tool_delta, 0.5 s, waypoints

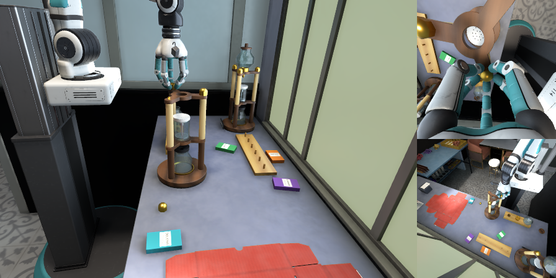R -119 197 843, 0 100 -1, -77 1 64, 26, tips 0 -21 147, 20 -7 147, 13 17 147, -12 17 147, -20 -7 146. Base. Camera 531, 2 43 90, 100 -4 0

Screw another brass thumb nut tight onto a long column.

R500500500500500617481t500516491i477508486m486481487r514481486l520507488 B500500500
